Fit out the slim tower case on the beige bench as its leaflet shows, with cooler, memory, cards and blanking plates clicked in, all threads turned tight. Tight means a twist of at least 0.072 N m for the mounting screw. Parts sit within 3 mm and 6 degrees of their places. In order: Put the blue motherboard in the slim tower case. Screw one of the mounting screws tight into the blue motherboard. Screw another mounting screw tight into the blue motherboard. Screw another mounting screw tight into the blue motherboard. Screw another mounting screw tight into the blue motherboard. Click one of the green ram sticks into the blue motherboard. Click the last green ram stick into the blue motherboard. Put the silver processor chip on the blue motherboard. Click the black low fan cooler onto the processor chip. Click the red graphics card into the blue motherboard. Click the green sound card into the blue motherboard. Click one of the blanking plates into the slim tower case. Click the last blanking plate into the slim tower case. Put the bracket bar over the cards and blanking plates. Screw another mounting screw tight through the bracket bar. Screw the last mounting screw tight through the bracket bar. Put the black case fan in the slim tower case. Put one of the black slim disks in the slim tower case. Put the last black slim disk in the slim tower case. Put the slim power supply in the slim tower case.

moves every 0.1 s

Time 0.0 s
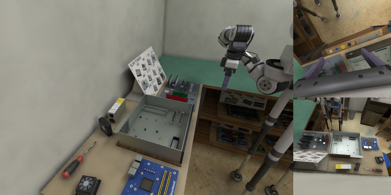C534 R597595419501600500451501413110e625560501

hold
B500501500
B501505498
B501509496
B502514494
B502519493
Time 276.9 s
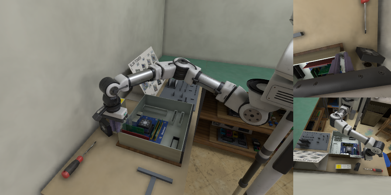C534 R465635381500600500407500536013e542578429

R501500512
R494500504
R490500492
R492500486
R500500488
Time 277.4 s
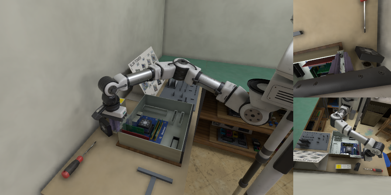C534 R464635381502600500407501536013e541579427

R507500496
R510500508
R508500514
R501500512
R494500504
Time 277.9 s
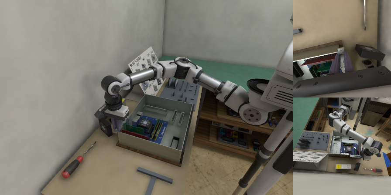C534 R466635384500600500407500536012e543578430

R491500492
R492500488
R498500495
R504500503
hold
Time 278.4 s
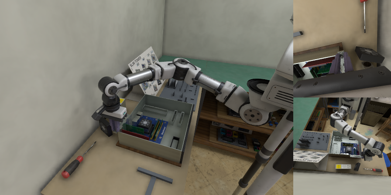C534 R464635381501600500407501536012e541579428

hold
hold
hold
R501500495
R502500491
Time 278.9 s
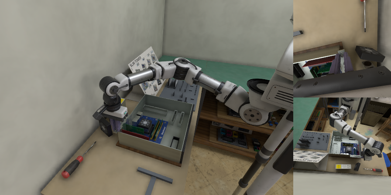C534 R465635381501600500407501536012e542578428

R505500500
R507500509
R503500512
R496500507
R491500496
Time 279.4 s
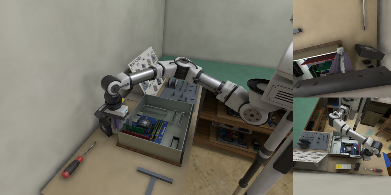C534 R465635384500600500407500536012e543579429

R491501486
R497500487
R505500494
R510500506
R510500514
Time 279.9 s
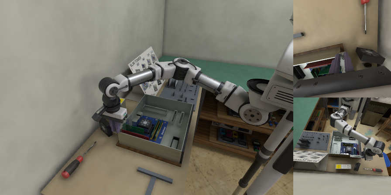C534 R465635380500600500407500536013e542578428

R504500514
R496500508
R491500495
R491500485
R497500486
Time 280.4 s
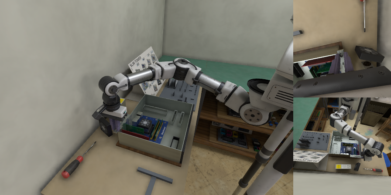C534 R464635381501600500407501536013e541579427

R505500494
R510500506
R509500514
R503500512
R495500506
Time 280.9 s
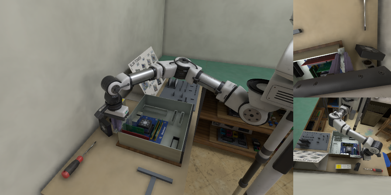C534 R466635383500600500407500536012e543578430

R491500495
R491500486
R497500487
R505500493
R510500505
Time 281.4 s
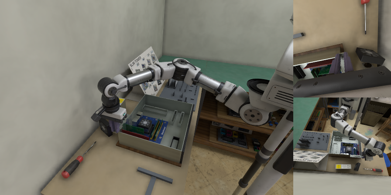C534 R464635379501600500407501536012e541579427

R509500514
R503500513
R496500507
R491500495
R491500486
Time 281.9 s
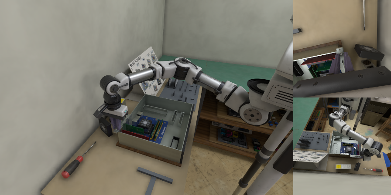C534 R465635383501600500407501536013e542579429

R497500486
R505500494
R510500506
R509500513
R503500512
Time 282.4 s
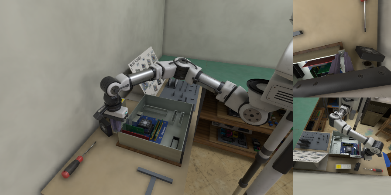C534 R466635382500600500407500536013e543578430

R496500507
R491500496
R491501487
R496500491
R502500500
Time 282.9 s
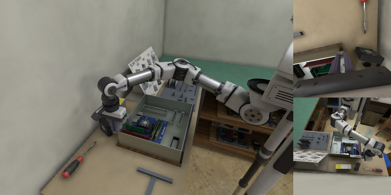C534 R464635381501600500407501536012e541579427

R504500505
hold
hold
hold
R501500494
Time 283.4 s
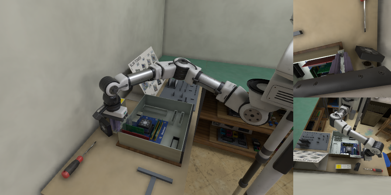C534 R465635382501600500407501536012e542579428

R502500491
R505500500
R508500510
R503500512
R496500507
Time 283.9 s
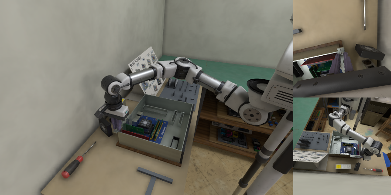C534 R466635384500600500407500536012e543578430

R491500495
R491500487
R496501493
R503501501500499500500
R504501505500494500500
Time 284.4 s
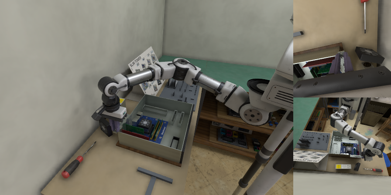C534 R465635381502600500406501534012e541579427

R502501503500487500500
R501500501500484500500
R500500500500483500500
R500500500500483500500
R500500501500484500500
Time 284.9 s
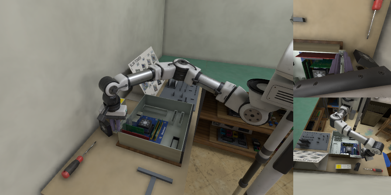C534 R465635382501600500400501506012e541580428

R500500501500484500500
R500500502500483500500
R499500502500483500500
R499500503500485500500
R499500502500491500500
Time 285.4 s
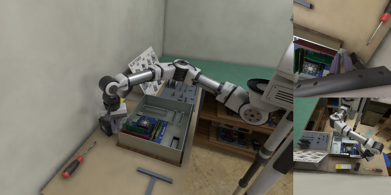C534 R465635383501600500402501479012e541581429

hold
hold
R500500499500500500488
hold
hold
R500500500
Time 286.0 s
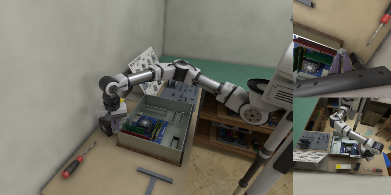C534 R465635383501600500403501476008e541581429

hold
hold
R500500500500505500500
R500500500500510500500
R501500500500513500500
R501500500500513500500
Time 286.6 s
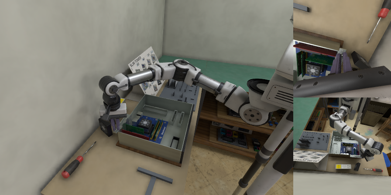C534 R465635383501600500400501490008e541580429

R500500500500509500500
R500500500500506500500
R500500500500505500500
R500500500500498500500
hold
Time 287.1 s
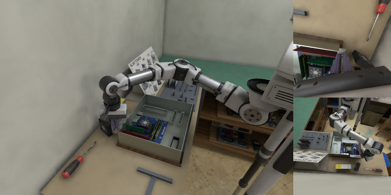C534 R465635383501600500400501495008e542580429

hold
hold
hold
R500500500500507500500
R501500500500514500500
R501500500500517500500
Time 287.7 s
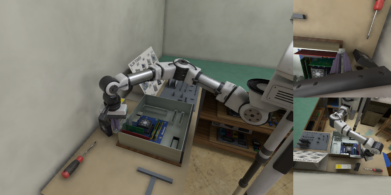C534 R465635383501600500400501508008e542580429

R501500500500517500500
R501500500500517500500
R501500500500517500500
R501500500500517500500
R501500500500517500500
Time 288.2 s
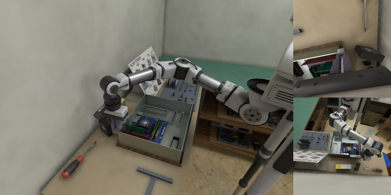C534 R465635383501600500406501535008e542579429

R501500500500518500500
R501500500500518500500
R501500500500517500500
R501500499500517500500
R501500499500517500500
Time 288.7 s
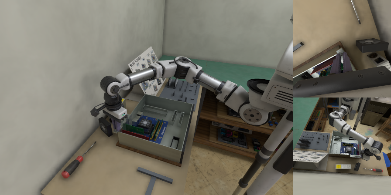C534 R466635382501600500424500565008e543577429

R501500499500517500500
R501500499500517500500
R501500499500517499500
R500500499500517499500
R500500499500515500500
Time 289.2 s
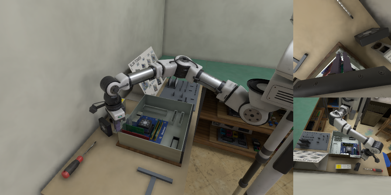C534 R466635382501600500447501585008e543576428

R500500499500510501500
hold
hold
R500500500500500499510
R500500500500500500505
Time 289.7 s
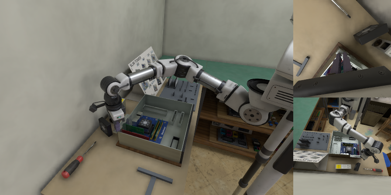C534 R466635382501600500452500588008e543576428

hold
hold
hold
hold
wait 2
R502490502500500500506
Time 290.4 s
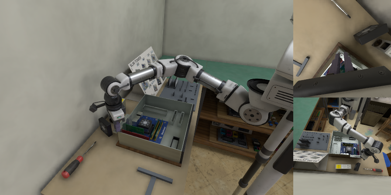C534 R466635382500600500452500588013e543575429

R507481506500501500500
R519483518500503500500
R531493531500505500500
R537499538500507499500
R539500538500507499500
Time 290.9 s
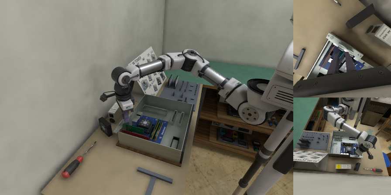C534 R477630394501600500458500591019e555571439

R539500537500507500500
R539500538500507500500
R539500539500507499500
R538500538500507499500
R538500538500507500500
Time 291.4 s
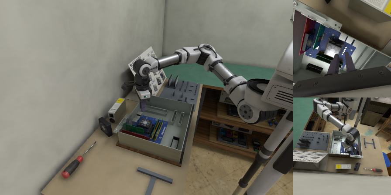C534 R497630414501600500470500595019e578569453

R538500538500507500500
R539500538500507499500
R539501538500507499500
R539500538500507499500
R538500538500507500500
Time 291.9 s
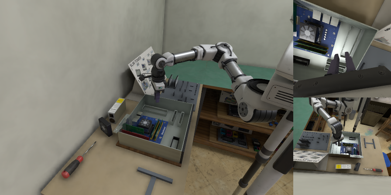C534 R515630433500600500482500598019e604568459

R538500538500506500500
R539500538500507500500
R539500538500507499500
R539500538500507499500
R538500538500507499500
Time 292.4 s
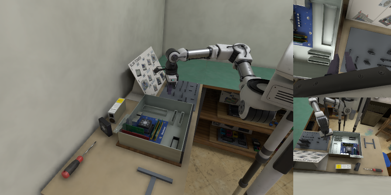C534 R537630455501600500495500600019e627570459

R539500538500507500500
R539500538500507500500
R539500538500507500500
R538500538501507499500
R539500538501507499500
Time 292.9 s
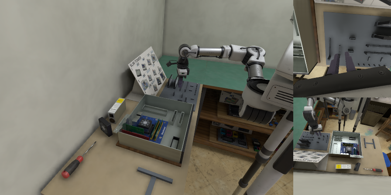C534 R557630475500600500508500600019e644572454

R539500538500507500500
R539500538500506500500
R539501538500506500500
R538501538500507500500
R538500538500507500500
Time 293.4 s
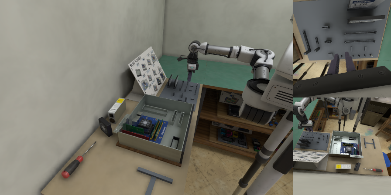C534 R577630496500600499520501598019e654575450

R539499538501507499500
R539500537501507499500
R538501537501507500500
R536506535500507500500
R532513531500506500500
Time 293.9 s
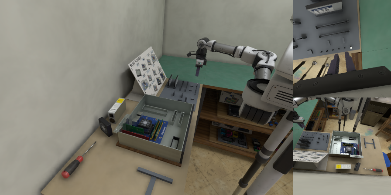C534 R597631516500600499533501595019e657577449

R520524521
R509531510
R503533503501501499500
R501528501
R500517500500500500500
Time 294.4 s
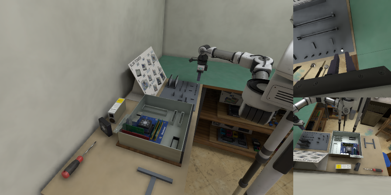C534 R602645522501600500536500593019e657585451

hold
hold
hold
R499506500
R499511500
R499513500
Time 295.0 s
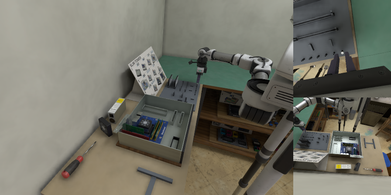C534 R602648522500600499536500593019e657587451

R500510500
R500509500501500500500
R500508500
R500505500
hold
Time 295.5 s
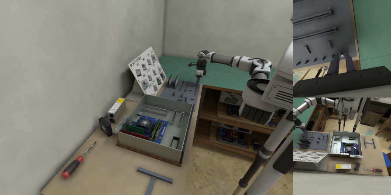C534 R602653522500600500536500593019e658589451

hold
R500500500500500500481
hold
hold
hold
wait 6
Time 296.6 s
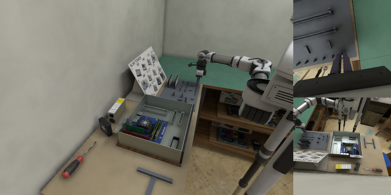C534 R602653522500600500536500593008e658589451

R500488500
R500474500
R499459499
R497453497500499500500
R487455488499495500500
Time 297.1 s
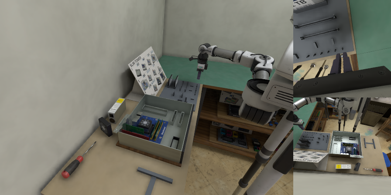C534 R602638521500600501535499594008e657581450

R476465478499491500500
R466480471500487500500
R461492467500485500500
R459499465499485500500
R458500464499485500500
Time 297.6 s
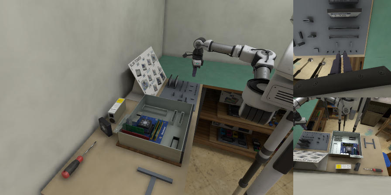C534 R585628506501600500513500599008e655575450

R458500464500484500500
R459500465500484500500
R459500465499485500500
R459500465499485500500
R459500464500485500500
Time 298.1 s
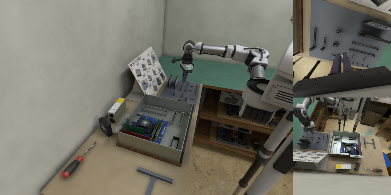C534 R563628487501600500485500599008e647574454

R459500464500485501500
R459500464499484501500
R459500465499484500500
R459500465500485500500
R459500464500485500500
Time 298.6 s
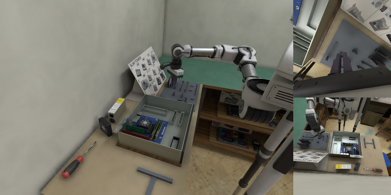C534 R544628470501600500460501592008e631573459

R459500464500485500500
R459500464500485500500
R459500465500485501500
R459500465499484501500
R458500465499484500500
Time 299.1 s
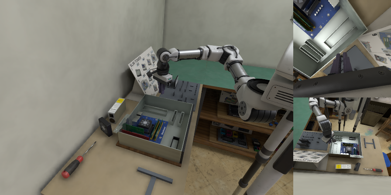C534 R521628448501600500434501575008e610573461

R458500464500485500500
R459500464500485501500
R460500464500485501500
R459500465500485500500
R459500464500484500500
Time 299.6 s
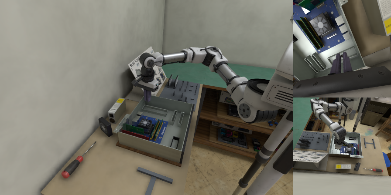C534 R500628429501600500416501554008e585573457

R459500464500484500500
R460500464500485501500
R459500465500485501500
R461501467500485501500
R471507475500489500500
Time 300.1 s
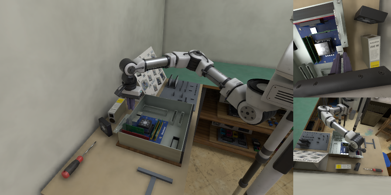C534 R479628410501600500404501528008e561575445

R483511485500494500500
R493509494
R498504498500499501500
hold
hold
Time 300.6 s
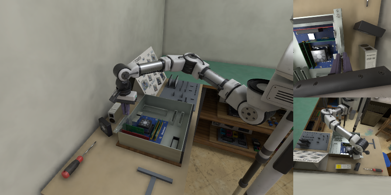C534 R474632406501600500403501523008e556577443

hold
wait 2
R500503500
R501506500
R501507500
R500506500
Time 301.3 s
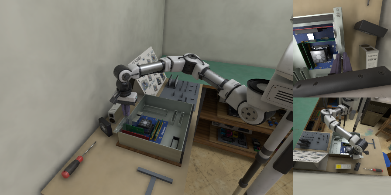C534 R475633406501600500403501523008e556578443

hold
hold
hold
R500501500
hold
hold
R500501500500500500510
R500501500500500500504
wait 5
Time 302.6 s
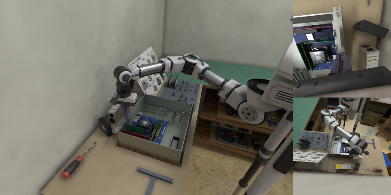C534 R475635406501600500403501523012e556578443

hold
R502500499
R504501497
R505501500
R506501506
